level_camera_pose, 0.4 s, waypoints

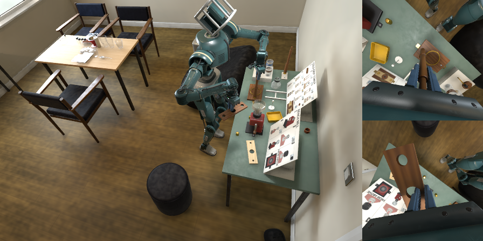R 181 1134 1023, 0 100 -1, -52 1 86, 11. L 451 1238 1423, 0 100 0, -14 0 99, 19. Base. Camera 2224, -10 76 64, 99 13 0
R545783506500600499448501586011 L613809606500600500486500599019 B500500500

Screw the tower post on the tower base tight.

R545783506500600499448501586000 L613809606500600500563500578000
